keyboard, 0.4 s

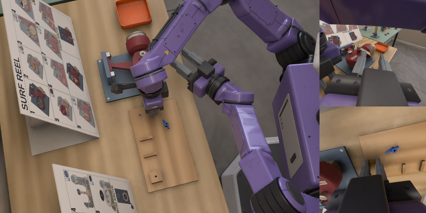R -54 1299 598, 0 100 0, 23 0 -97, 17. L 25 1199 700, -70 10 70, 71 7 70, 36. Base. Camera 1321, -2 91 42, 100 3 0

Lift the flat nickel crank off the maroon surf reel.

R> x17 L> a17 f2 w18
